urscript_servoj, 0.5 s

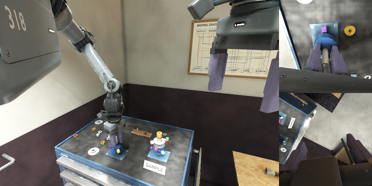R joints 147 6 -138 122 -30 31 -162, 387 -65 455, 0 0 -100, 0 -100 0, 94. L joints 40 75 -99 113 -37 -30 55, 216 383 71, 0 0 -100, 85 53 0, 24. Torso joints 770. Base. Camera 149 -244 542, 28 90 -33, 95 -31 -3
servoj([2.5645, 0.0974, -2.4166, 2.1279, -0.5181, 0.5479, -2.8240]) # right
rq_move(0) # right
servoj([0.6928, 1.3098, -1.7272, 1.9663, -0.6396, -0.5316, 0.9683]) # left
rq_move(189) # left
set_torso([0.770])
set_base([0.000, 0.000, 0.0000])

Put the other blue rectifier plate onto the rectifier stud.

servoj([0.6788, 1.2909, -1.7313, 1.9391, -0.6157, -0.5303, 0.9557]) # left
rq_move(160) # left
set_base([0.000, 0.000, 0.0001])
